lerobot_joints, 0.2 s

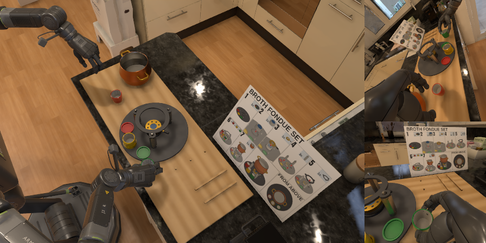R joints 84 71 -112 126 18 -51 133, 448 -248 75, 31 48 -82, 84 -54 0, 42, tips 15 19 124, 24 76 125, 6 75 125, -10 43 56, -22 42 51. L joints 82 63 -76 107 100 -60 -20, 453 208 190, 3 -4 -100, -49 87 -5, 46, tips 15 -16 124, 24 -78 126, 7 -77 125, -10 -40 66, -22 -39 59. Torso joints 388. Base. Camera 312 -687 1074, 30 45 -84, 84 -54 0
{"right_j1.pos": 83.9, "right_j2.pos": 70.8, "right_j3.pos": -111.6, "right_j4.pos": 126.5, "right_j5.pos": 18.0, "right_j6.pos": -50.9, "right_j7.pos": 132.6, "right_grip.pos": 43, "right_thumb_x.pos": 15.2, "right_thumb_y.pos": 19.0, "right_thumb_z.pos": 124.1, "right_index_x.pos": 23.5, "right_index_y.pos": 76.0, "right_index_z.pos": 125.5, "right_middle_x.pos": 6.2, "right_middle_y.pos": 75.1, "right_middle_z.pos": 125.0, "right_ring_x.pos": -10.4, "right_ring_y.pos": 42.7, "right_ring_z.pos": 55.7, "right_little_x.pos": -21.9, "right_little_y.pos": 41.6, "right_little_z.pos": 51.1, "left_j1.pos": 81.6, "left_j2.pos": 62.8, "left_j3.pos": -75.6, "left_j4.pos": 106.7, "left_j5.pos": 100.3, "left_j6.pos": -59.6, "left_j7.pos": -20.0, "left_grip.pos": 48, "left_thumb_x.pos": 14.8, "left_thumb_y.pos": -16.2, "left_thumb_z.pos": 124.3, "left_index_x.pos": 23.7, "left_index_y.pos": -77.6, "left_index_z.pos": 125.8, "left_middle_x.pos": 6.6, "left_middle_y.pos": -77.2, "left_middle_z.pos": 125.4, "left_ring_x.pos": -9.8, "left_ring_y.pos": -40.1, "left_ring_z.pos": 65.8, "left_little_x.pos": -21.6, "left_little_y.pos": -38.6, "left_little_z.pos": 59.3, "t1.pos": 388.1, "forward.pos": 0.0, "left.pos": 0.0, "turn_left.pos": 0.0}

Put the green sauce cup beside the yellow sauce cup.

{"right_j1.pos": 85.5, "right_j2.pos": 58.4, "right_j3.pos": -110.4, "right_j4.pos": 127.6, "right_j5.pos": 20.4, "right_j6.pos": -66.1, "right_j7.pos": 141.9, "right_grip.pos": 28, "right_thumb_x.pos": 16.2, "right_thumb_y.pos": 34.0, "right_thumb_z.pos": 121.2, "right_index_x.pos": 22.7, "right_index_y.pos": 68.9, "right_index_z.pos": 124.5, "right_middle_x.pos": 6.2, "right_middle_y.pos": 67.9, "right_middle_z.pos": 123.0, "right_ring_x.pos": -10.6, "right_ring_y.pos": 43.0, "right_ring_z.pos": 55.5, "right_little_x.pos": -21.5, "right_little_y.pos": 41.6, "right_little_z.pos": 51.0, "left_j1.pos": 81.8, "left_j2.pos": 62.8, "left_j3.pos": -75.5, "left_j4.pos": 106.7, "left_j5.pos": 100.5, "left_j6.pos": -59.8, "left_j7.pos": -19.9, "left_grip.pos": 48, "left_thumb_x.pos": 14.6, "left_thumb_y.pos": -16.0, "left_thumb_z.pos": 124.3, "left_index_x.pos": 23.6, "left_index_y.pos": -77.6, "left_index_z.pos": 125.8, "left_middle_x.pos": 6.6, "left_middle_y.pos": -77.2, "left_middle_z.pos": 125.4, "left_ring_x.pos": -9.8, "left_ring_y.pos": -40.1, "left_ring_z.pos": 66.0, "left_little_x.pos": -21.4, "left_little_y.pos": -38.6, "left_little_z.pos": 59.3, "t1.pos": 386.3, "forward.pos": 0.0, "left.pos": -0.1, "turn_left.pos": 0.0}
